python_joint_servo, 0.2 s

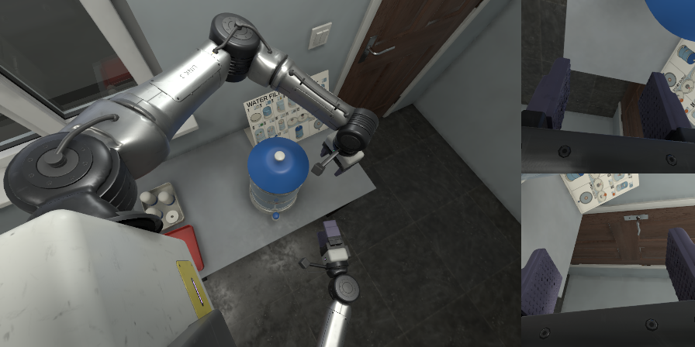R joints 4 14 -37 85 98 -33 -1, 419 22 1069, 37 91 -20, 7 18 98, 94. L joints 75 38 -98 97 76 -75 62, 516 180 1204, 0 0 -100, 0 100 0, 62. Torso joints 696. Base. Head 60 69. Camera 188 48 1819, 18 31 -93, 87 -50 0
right.servo_j([0.068, 0.244, -0.639, 1.486, 1.708, -0.571, -0.010])
right.gripper.move(0.094)
left.servo_j([1.314, 0.665, -1.712, 1.697, 1.325, -1.304, 1.079])
left.gripper.move(0.062)
torso.move(0.696)
base.move(0.000, 0.000, 0.000)
head.move(1.051, 1.201)

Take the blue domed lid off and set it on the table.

right.servo_j([0.069, 0.244, -0.639, 1.486, 1.708, -0.572, -0.009])
left.servo_j([1.314, 0.664, -1.711, 1.695, 1.326, -1.305, 1.078])
base.move(-0.023, 0.001, 0.079)
head.move(1.049, 1.200)
